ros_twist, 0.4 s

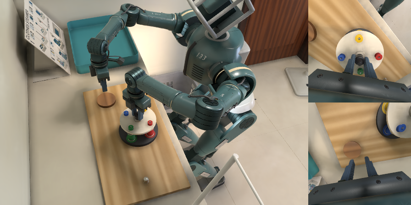R 528 -27 154, 1 0 -100, -2 100 0, 31. L 427 153 125, 0 0 -100, -50 87 0, 26. Base. Camera 602 914 1045, -21 -64 -74, -95 31 0

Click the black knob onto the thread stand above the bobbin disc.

right_twist: {linear: {x: 0.000, y: 0.000, z: 0.000}, angular: {x: 0.00, y: 0.00, z: 0.00}}
right_gripper: {position: 0.031}
left_twist: {linear: {x: 0.000, y: -0.001, z: -0.040}, angular: {x: 0.00, y: -0.02, z: 0.00}}
left_gripper: {position: 0.013}
cmd_vel: {linear: {x: 0.000, y: 0.000}, angular: {z: 0.000}}
